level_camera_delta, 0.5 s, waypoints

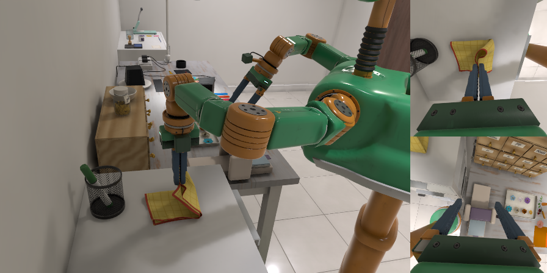R 117 385 882, -51 86 -3, -27 -12 96, 80. L -39 437 573, 1 100 0, 96 -1 29, 3. Camera 523, 2 49 87, 100 -5 0

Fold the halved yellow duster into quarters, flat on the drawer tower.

R499500500 L445547487500500502501
